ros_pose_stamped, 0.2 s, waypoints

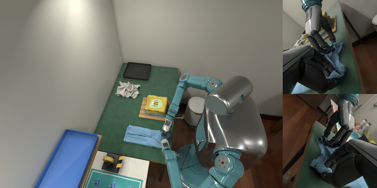R 360 -52 16, 5 11 -99, 38 92 12, 13, tips 15 35 123, 21 62 125, 4 63 125. L 361 57 16, 4 -12 -99, -37 92 -12, 12, tips 16 -35 123, 21 -62 125, 4 -62 125. Base. Camera 400 486 1195, 15 -60 -78, -98 -18 -5
right_pose: {position: {x: 0.3598, y: -0.0521, z: 0.0163}, orientation: {x: 0.193, y: 0.979, z: 0.060, w: 0.015}}
right_gripper: {position: 0.0127}
right_thumb: {thumb_x: 0.0155, thumb_y: 0.0346, thumb_z: 0.1232}
right_index: {index_x: 0.0210, index_y: 0.0615, index_z: 0.1251}
right_middle: {middle_x: 0.0038, middle_y: 0.0630, middle_z: 0.1252}
left_pose: {position: {x: 0.3606, y: 0.0572, z: 0.0157}, orientation: {x: -0.187, y: 0.980, z: -0.061, w: 0.011}}
left_gripper: {position: 0.0122}
left_thumb: {thumb_x: 0.0157, thumb_y: -0.0348, thumb_z: 0.1233}
left_index: {index_x: 0.0211, index_y: -0.0616, index_z: 0.1248}
left_middle: {middle_x: 0.0043, middle_y: -0.0625, middle_z: 0.1250}
base: {forward: 0.0000, left: 0.0000, turn_left: 0.000}

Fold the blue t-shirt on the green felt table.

right_pose: {position: {x: 0.3598, y: -0.0523, z: 0.0154}, orientation: {x: 0.193, y: 0.979, z: 0.059, w: 0.014}}
right_gripper: {position: 0.0000}
right_thumb: {thumb_x: 0.0165, thumb_y: 0.0456, thumb_z: 0.1202}
right_index: {index_x: 0.0210, index_y: 0.0545, index_z: 0.1221}
right_middle: {middle_x: 0.0038, middle_y: 0.0592, middle_z: 0.1233}
left_pose: {position: {x: 0.3609, y: 0.0579, z: 0.0137}, orientation: {x: -0.187, y: 0.980, z: -0.059, w: 0.011}}
left_gripper: {position: 0.0000}
left_thumb: {thumb_x: 0.0167, thumb_y: -0.0438, thumb_z: 0.1203}
left_index: {index_x: 0.0211, index_y: -0.0556, index_z: 0.1228}
left_middle: {middle_x: 0.0043, middle_y: -0.0585, middle_z: 0.1230}
base: {forward: 0.0002, left: 0.0001, turn_left: 0.000}
